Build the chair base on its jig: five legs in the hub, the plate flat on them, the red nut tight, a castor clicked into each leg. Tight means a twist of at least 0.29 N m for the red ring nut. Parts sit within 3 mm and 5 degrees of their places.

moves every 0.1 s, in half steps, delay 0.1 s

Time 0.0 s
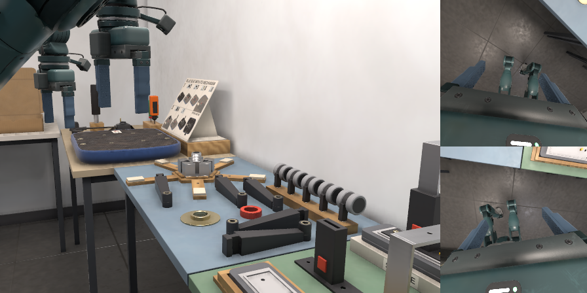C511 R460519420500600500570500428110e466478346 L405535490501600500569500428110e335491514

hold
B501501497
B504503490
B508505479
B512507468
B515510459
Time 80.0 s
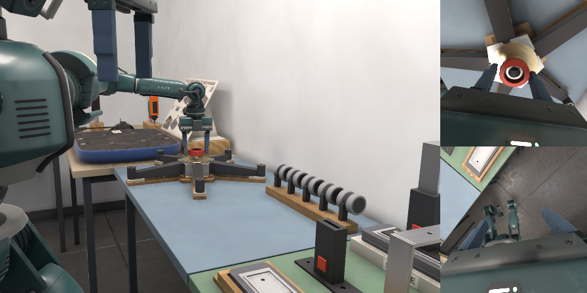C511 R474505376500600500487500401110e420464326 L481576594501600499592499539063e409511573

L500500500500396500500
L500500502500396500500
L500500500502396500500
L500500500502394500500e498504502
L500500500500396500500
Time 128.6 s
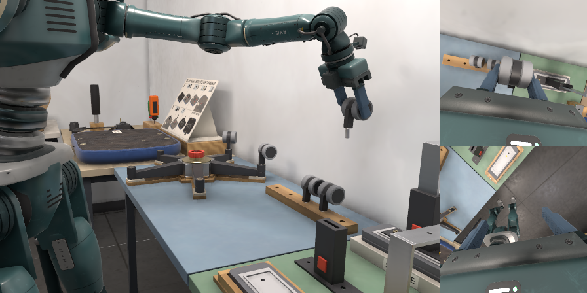C511 R485461387500600500487500401110e430420337 L579527483541589518541500409051e498480520

L420520557502476500500
L412522560500474500500
L408524562500474500500
L406524563502472500500
L406524563502472500500
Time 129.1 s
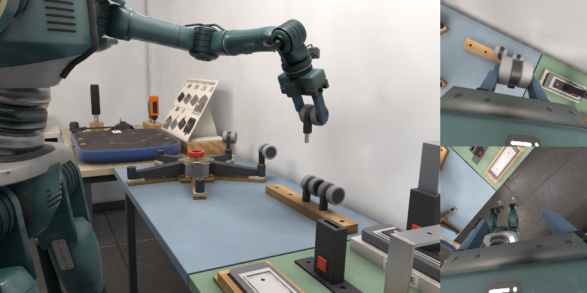C511 R485461387500600500487500401110e430420337 L555533499536589528561500421051e489485543

L408524562502474500500
L408524562502474500500
L408524560500472500500
L408524560500472500500
L408524560502474502500
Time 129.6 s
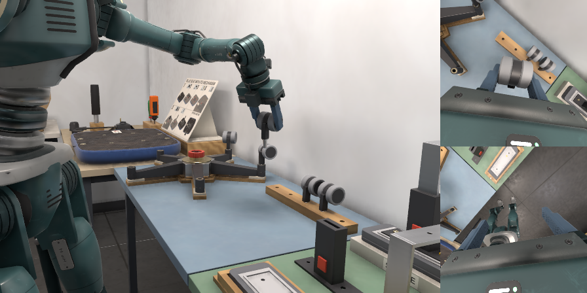C511 R484461387500600500488500401110e430420337 L530540516529589536578499438051e475487560

L406526561502474502500
L408526560502472500500
L408524560502472500500
L408524560502474500500
L408526560502474500500
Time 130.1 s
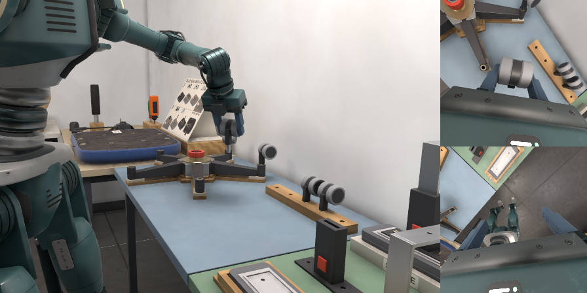C511 R485461387500600500488500401110e430420337 L505547532520588543591500459051e459485573

L413534556500476500500
L423550550500478500500
L445566535500484502500
L472576516502492502500
L492564503
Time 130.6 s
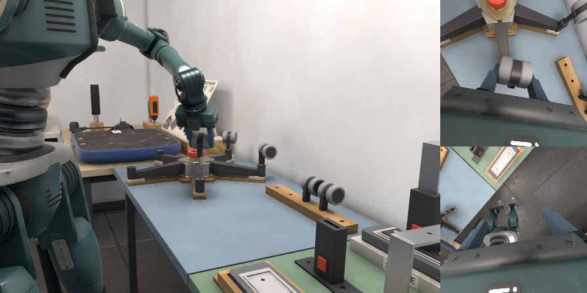C511 R484461387500600500487500401110e430420337 L488562543512588546597500475051e448484578

L500532500500500500500
L502506500
hold
hold
hold
L502506500
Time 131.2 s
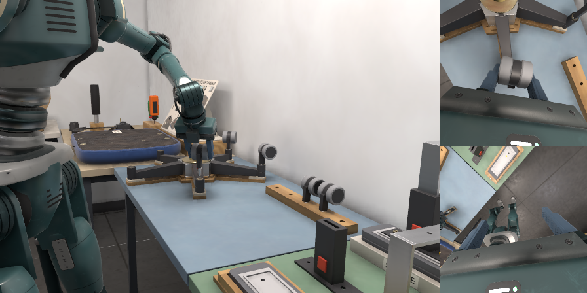C511 R485461387500600500488500401110e430420337 L488567543512588546597500475051e449486577

L504512497
L502518498
L500520500
L500526500498500500500
L500534502
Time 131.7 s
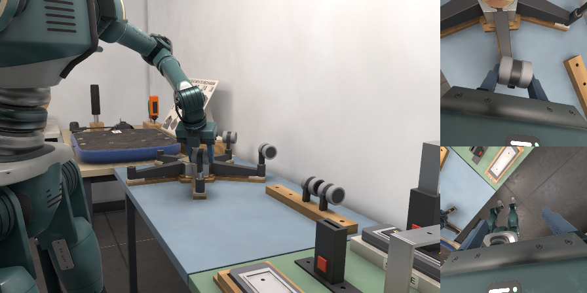C511 R484461387500600500488500401110e430420337 L488572543511588546597500475051e450488576

R500500500 L500532500
L500526500
L500528500
L498532500
L498532500
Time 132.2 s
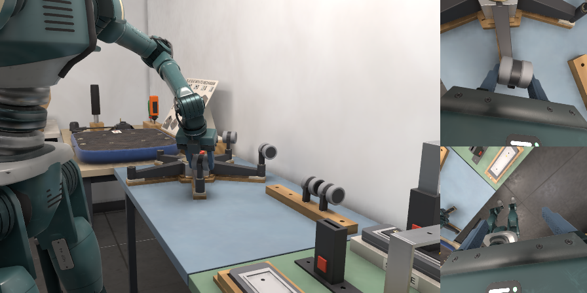C511 R484461387500600500488500401110e430420337 L488574543512588546597500475051e451490575

hold
hold
L500518500
L500504500
L500496500
L500492500
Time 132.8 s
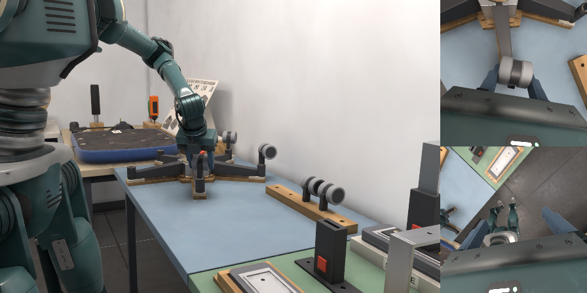C511 R485461387500600500487500401110e430420337 L488574543511588546597500475051e451490575

L500490500
hold
hold
hold
L500500498
L500504498502500500519
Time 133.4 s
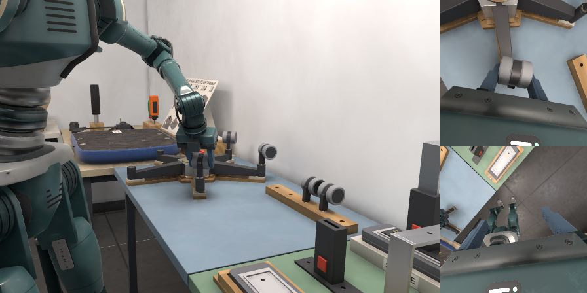C511 R484460387500600500488500401110e430420337 L488574543512589545597500475051e450489576

L498504498
hold
hold
L500496498
L496470484
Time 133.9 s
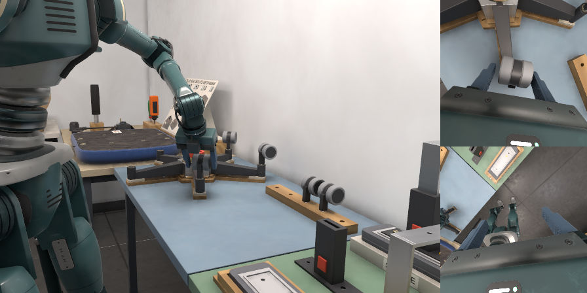C511 R484461387500600500488500401110e430420337 L488574543512588546597500475070e451489576

L497442470
L513430464500506500500
L537436464500514502500
L570462467500526502500e538500482
L596486467498534500489
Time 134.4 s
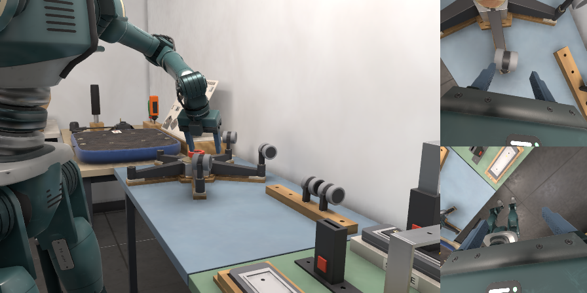C511 R484461387500600500487500401110e430420337 L496559534516588544594500465070e456488574

L606498468498536500500
L608500465498536500500
L608500465498538500500
L608502465498538500500
L606502466498538500500
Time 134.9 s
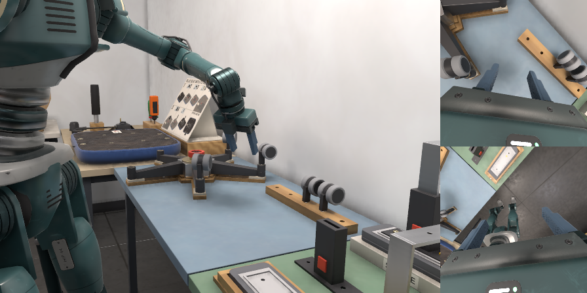C511 R484461387500600500488500401110e430420337 L525559524529589535576500435059e468491565

L606502464498538500500
L606502464498538500500
L606506464498538500500
L600522465498536500500
L588540468498532500500
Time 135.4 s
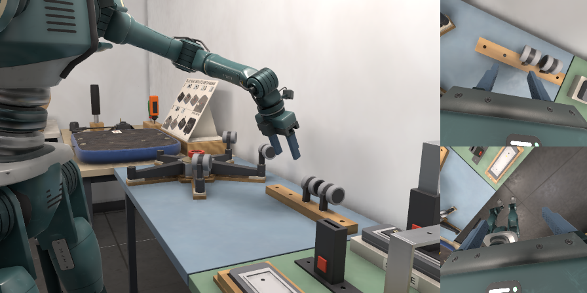C511 R484461387500600500488500401110e430420337 L554560515538590522549500413059e480493553

L560560481498520498500
L525568492500510498500
L506546499
L500518500
hold
